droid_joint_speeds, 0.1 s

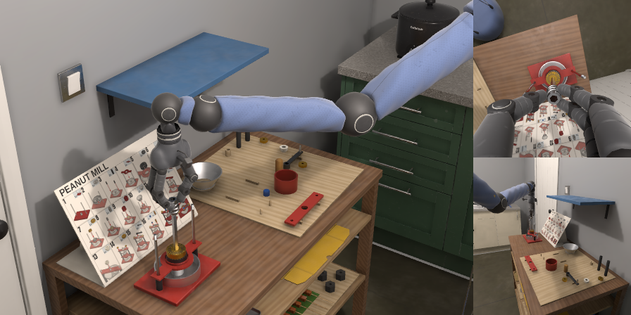R joints 55 1 -1 51 7 -106 -24, 1066 -253 1063, -1 1 -100, 96 30 0, 17, tips 0 -21 176, 15 19 178, -15 20 178. Torso joints 918. Base. Camera 1410 1323 2129, -27 -82 -51, -95 32 -1

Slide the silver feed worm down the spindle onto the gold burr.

[0.00, 0.00, 0.01, -0.04, 0.00, 0.04, 0.00, 0.98, 0.000, 0.000, 0.000, 0.000, 0.000, 0.000, 0.000, 0.000, 0.000, 0.000, 0.000, 0.000, 0.00]
